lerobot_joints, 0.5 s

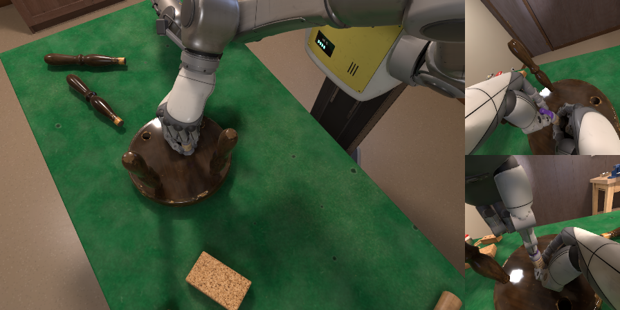R joints 68 56 -58 123 -139 56 -61, 574 3 43, 14 76 -63, 99 -17 1, 3, tips 17 40 132, 18 69 135, 7 48 68, -11 46 60. L joints 134 34 -114 117 95 -72 138, 579 9 106, 0 -1 -100, -79 -61 1, 0, tips 16 -38 134, 20 -61 136, 7 -47 70, -11 -45 62. Torso joints 579. Camera 698 327 640, -29 -37 -88, -83 56 4
{"right_j1.pos": 67.7, "right_j2.pos": 55.7, "right_j3.pos": -57.6, "right_j4.pos": 123.4, "right_j5.pos": -138.6, "right_j6.pos": 56.4, "right_j7.pos": -60.9, "right_grip.pos": 3, "right_thumb_x.pos": 17.0, "right_thumb_y.pos": 39.9, "right_thumb_z.pos": 131.6, "right_index_x.pos": 18.2, "right_index_y.pos": 69.3, "right_index_z.pos": 135.1, "right_middle_x.pos": 7.4, "right_middle_y.pos": 48.4, "right_middle_z.pos": 67.8, "right_ring_x.pos": -10.9, "right_ring_y.pos": 46.4, "right_ring_z.pos": 60.1, "left_j1.pos": 133.8, "left_j2.pos": 33.8, "left_j3.pos": -113.9, "left_j4.pos": 117.4, "left_j5.pos": 95.3, "left_j6.pos": -72.3, "left_j7.pos": 137.5, "left_grip.pos": 0, "left_thumb_x.pos": 16.5, "left_thumb_y.pos": -38.0, "left_thumb_z.pos": 134.2, "left_index_x.pos": 20.4, "left_index_y.pos": -61.5, "left_index_z.pos": 135.8, "left_middle_x.pos": 7.1, "left_middle_y.pos": -47.4, "left_middle_z.pos": 70.2, "left_ring_x.pos": -10.7, "left_ring_y.pos": -44.7, "left_ring_z.pos": 62.1, "t1.pos": 579.3}

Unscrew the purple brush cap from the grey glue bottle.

{"right_j1.pos": 67.4, "right_j2.pos": 55.2, "right_j3.pos": -58.2, "right_j4.pos": 122.9, "right_j5.pos": -138.7, "right_j6.pos": 56.6, "right_j7.pos": -61.0, "right_grip.pos": 0, "right_thumb_x.pos": 21.8, "right_thumb_y.pos": 77.8, "right_thumb_z.pos": 111.1, "right_index_x.pos": 26.4, "right_index_y.pos": 23.5, "right_index_z.pos": 108.9, "right_middle_x.pos": 7.4, "right_middle_y.pos": 48.4, "right_middle_z.pos": 67.7, "right_ring_x.pos": -10.8, "right_ring_y.pos": 45.6, "right_ring_z.pos": 60.7, "left_j1.pos": 132.6, "left_j2.pos": 20.7, "left_j3.pos": -114.3, "left_j4.pos": 91.6, "left_j5.pos": 128.9, "left_j6.pos": -92.5, "left_j7.pos": 163.8, "left_grip.pos": 0, "left_thumb_x.pos": 19.5, "left_thumb_y.pos": -58.0, "left_thumb_z.pos": 127.2, "left_index_x.pos": 20.3, "left_index_y.pos": -42.6, "left_index_z.pos": 127.9, "left_middle_x.pos": 7.1, "left_middle_y.pos": -48.4, "left_middle_z.pos": 67.3, "left_ring_x.pos": -10.7, "left_ring_y.pos": -46.0, "left_ring_z.pos": 60.4, "t1.pos": 578.5}
